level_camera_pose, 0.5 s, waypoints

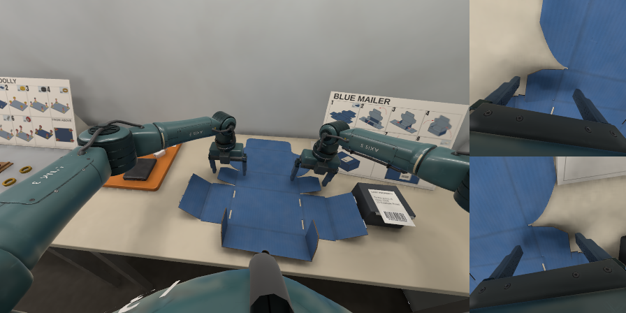R 268 503 429, -8 100 1, 98 8 -16, 105. L -21 503 474, 7 100 -1, 98 -7 -16, 106. Base. Camera 536, 0 67 74, 100 0 0
R567626357492600501598508484105 L495626369507600499598493484106 B500500500

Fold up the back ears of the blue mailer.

R558619359491600502598509484093 L503619367508600499598492484093
